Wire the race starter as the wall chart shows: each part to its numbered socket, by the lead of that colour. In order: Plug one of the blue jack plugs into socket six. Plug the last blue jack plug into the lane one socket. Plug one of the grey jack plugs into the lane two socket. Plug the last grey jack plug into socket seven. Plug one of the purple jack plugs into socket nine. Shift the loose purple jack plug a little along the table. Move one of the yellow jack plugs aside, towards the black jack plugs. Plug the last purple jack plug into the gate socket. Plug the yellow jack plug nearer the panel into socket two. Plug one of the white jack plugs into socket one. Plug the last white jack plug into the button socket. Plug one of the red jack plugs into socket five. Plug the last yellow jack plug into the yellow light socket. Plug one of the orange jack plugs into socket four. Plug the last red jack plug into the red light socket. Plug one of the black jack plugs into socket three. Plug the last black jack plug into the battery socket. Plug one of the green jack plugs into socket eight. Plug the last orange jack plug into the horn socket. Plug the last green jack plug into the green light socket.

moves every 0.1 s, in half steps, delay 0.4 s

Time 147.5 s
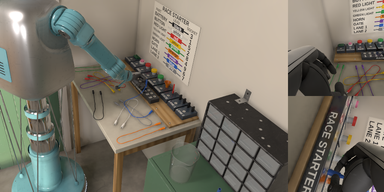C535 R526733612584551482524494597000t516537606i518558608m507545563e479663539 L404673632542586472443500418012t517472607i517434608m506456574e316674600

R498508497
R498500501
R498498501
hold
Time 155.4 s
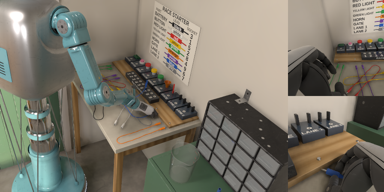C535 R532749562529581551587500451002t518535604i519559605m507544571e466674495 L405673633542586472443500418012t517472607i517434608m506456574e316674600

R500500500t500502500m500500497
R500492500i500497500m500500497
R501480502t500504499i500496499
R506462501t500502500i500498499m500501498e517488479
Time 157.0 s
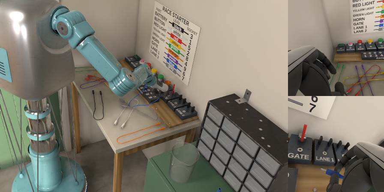C535 R543720566501598519600499498000t518536606i518558607m507545563e494651491 L405673633542586472443500418012t517472607i517434608m506456574e316674600

R530480516461450480500t500504498
R528484518463452476500t500505497i500495497
R527488516465452472500t500504498i500496498
R528496513468450469500
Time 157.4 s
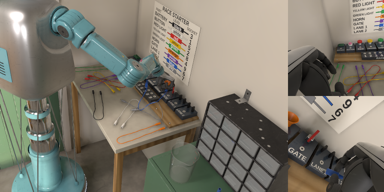C535 R551712568506599487594499535000t518536606i519558608m507545563e501646499 L405673633542586472443500418012t517472607i517434608m506456574e316674601

R527502511473450465500t501505498
R527508511476450463500t501506497i501495497
R527518509478452462500t501507497i501494497
R526534507484452460500t501508496i502493496
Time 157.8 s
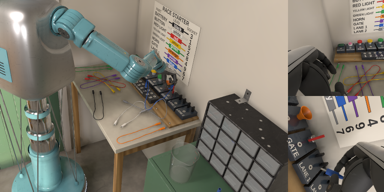C535 R558708571532589466575499567000t518536606i518558607m507545563e503644504 L405673633542586472443500418012t517472607i517434608m506456574e316674601

R525548505488456463500i502492495
R518560505492470477500t501509496
R512566504498486489500i501491495
R506552501
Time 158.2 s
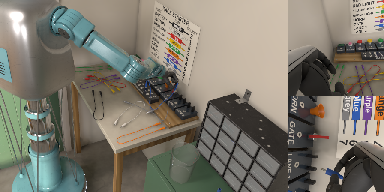C535 R566709574566568469544498590000t518536606i518558608m507545563e502645504 L405673633542586472443500418012t517472607i517434608m506456574e316674601

R500532500
R500514500t500508496i501492496
R500504500500500500500t500505497i501495497e503496508
Rt501504498i501496498e505494504
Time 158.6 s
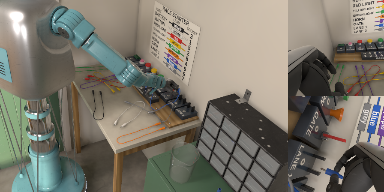C535 R571720575583553482522498597000t518536606i519558608m507545563e497653508 L405673632542586472443500418012t517472607i517434608m506456574e316674601

hold
hold
Rt500504498
hold
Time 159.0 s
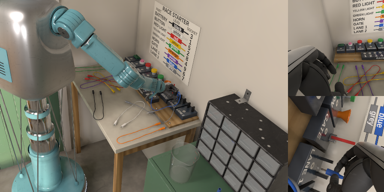C535 R571725576583553483522497598000t518536606i518558608m507545563e495655511 L405673633542586472443500418012t517472607i517434608m506456574e316674600

R500502500497500499500i501495497
R498508501496500498500t501505498
R498512501496500498500
R498516501496500498500
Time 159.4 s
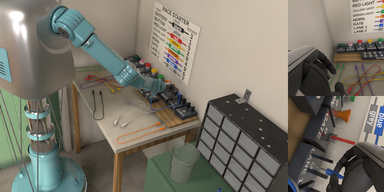C535 R571724575583553483522497597000t518536606i519558608m507545563e495655511 L405673633542586472443500418012t517472607i517434608m506456574e316674600

R498516501496500498500
R498512501
R500508500
R500508500
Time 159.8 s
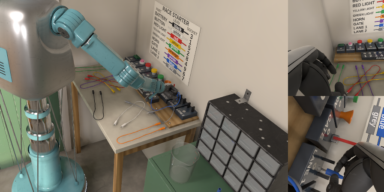C535 R571726575584551481522499598000t518536606i519558608m507545563e495656512 L405673633542586472443500418012t517472607i517434608m506456574e316674600

R500508500
R500508500
R500510500
R497512499
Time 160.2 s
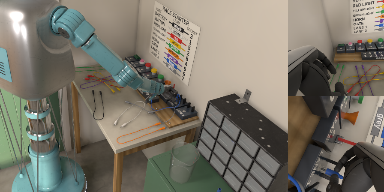C535 R570729575584550480522501598000t518536606i519558608m507545563e493657515 L405673633542586472443500418012t517472607i517434608m506456574e316674600

R497512499t501506497i501494496
Rt501507497i501492496
Rt502509496i502491495
Rt502510495i502490495
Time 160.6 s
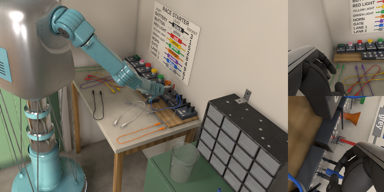C535 R570730576584550481522500598000t518536606i519558608m507545563e492658516 L404673633542586472443500418012t517472607i517434608m506456574e316674600

Rt502511494i502489494
hold
Ri502489493
hold
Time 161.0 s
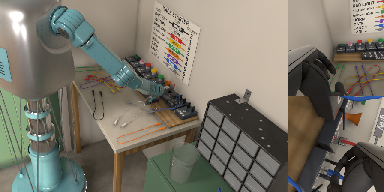C535 R570731576584550481522500597000t517536606i519558607m507545563e492659517 L404673633542586472443500418012t517472607i517434608m506456574e316674600

hold
R499508496t502513493i499487492
R498512494t502514492i499486491
R496516493t503515491
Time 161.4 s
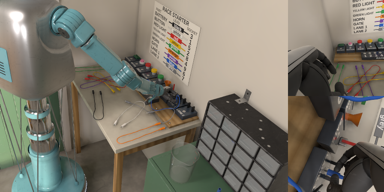C535 R570731576584550481522500598000t517537606i520558608m507545563e492659517 L404673633542586472443500418012t517472607i517434608m506456574e316674600

R497520492i498486491
R498520494t505515491
R497518495
R495518496
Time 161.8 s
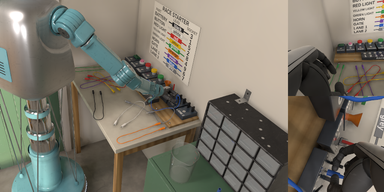C535 R570732576584550481522500598000t516537606i524558608m507545563e491659518 L404673633542586472443500418012t517472607i517434608m506456574e316674600

R495520496
hold
R495512496
R498500497
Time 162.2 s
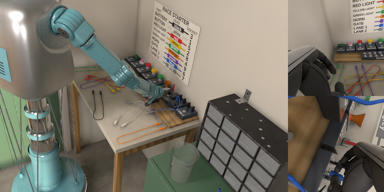C535 R570734575585550481522500597000t516536606i518558607m507545563e490660520 L404673633542586472443500418012t517472607i517434608m506456574e316674600

R502492499
R502490499
hold
hold
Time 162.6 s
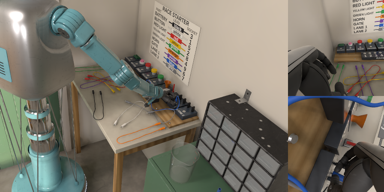C535 R570735576585550481522500597000t516537606i518558608m507545563e490660521 L404673633542586472443500418012t517472607i517434608m506456574e316674600

hold
hold
Rt502512493i502489493
Rt501504498i501496498
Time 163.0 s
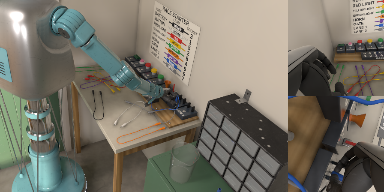C535 R570734575584550481522501598000t518537606i518558608m507545563e490660519 L405673633542586472443500418012t517472607i517434608m506456574e316674600

Rt500499500i500501500
Rt500498500
Rt500497500i500502500
Rt500497500i500503500
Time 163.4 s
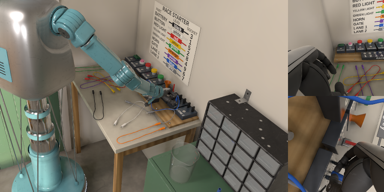C535 R570734575584550481522501598000t518537606i518558608m507545563e490660519 L405673633542586472443500418012t517472607i517434608m506456574e316674600

Rt500494500i499506500m500500502
Rt499495500m500499505
R500500500m500500506
Rm500500506
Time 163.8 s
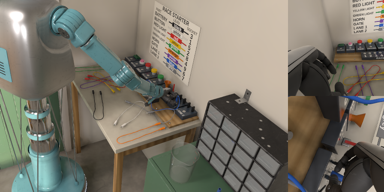C535 R570733575584550481522501598003t518534606i518560608m507545563e491660519 L405673633542586472443500418012t517472607i517434608m506456574e316674600

R503498501m500500506
R506490501503500508500
R507480503504500514500
R505484504m499500501
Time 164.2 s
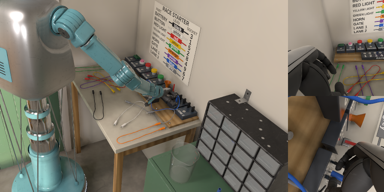C535 R570733575584550481522501598011t518529606i517565608m507544568e491660519 L405673633542586472443500418012t517472607i517434608m506456574e316674600

hold
R498500501501500502500
Rt500503500i500497500
Rt500505500i501495500m500500501
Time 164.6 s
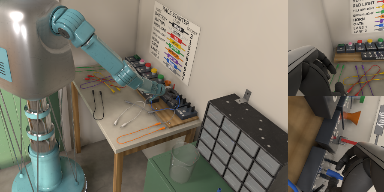C535 R571731576581555481522500597011t518529606i517565608m507544573e493658517 L405673633542586472443500418012t517472607i517434608m506456574e316674600

Ri501494500
Ri501494499
Ri500494499
Rt500501500i500495500
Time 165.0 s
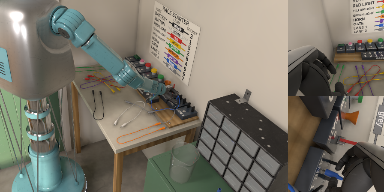C535 R571731576581556482522500597009t518531606i517564608m506544574e493657516 L405673633542586472443500418012t517472607i517434608m506456574e316674600

Rt500498500i500499500
Rt501504497i501495497m500500498
Rt501510494i502490493m500500497
Rt502514492i503487491m500500497
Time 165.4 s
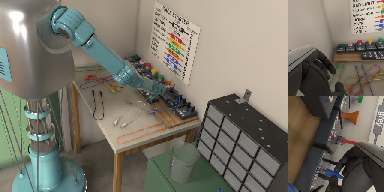C535 R571731576581556482522500598002t517534606i518558608m506544574e493657516 L405673633542586472443500418012t517472607i517434608m506456574e316674600

Ri503488492m500500497
R497506499t501513494m500500497
R496512498t501509496i502491495m500500497
R494516499t501507497i502492496m500500497
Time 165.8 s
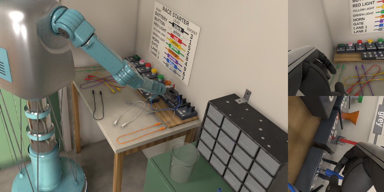C535 R571731576581556482522500597001t518534605i519556607m506544572e493657516 L405673633542586472443500418012t517472607i517434608m506456574e316674600

R494520499t501509496i502491496m500500497
R496522498t502510495i502489494m500500497
R497520495t503511494i502488492m500500497
R495518496t504513494i501486491m500500497
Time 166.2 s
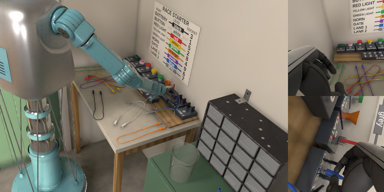C535 R571731576581556482522499597000t517535606i519556607m506544568e493658517 L404673633542586472443500418012t517472607i517434608m506456574e316674600

R497518495t504514493i501485490m500501498
hold
hold
R501502497
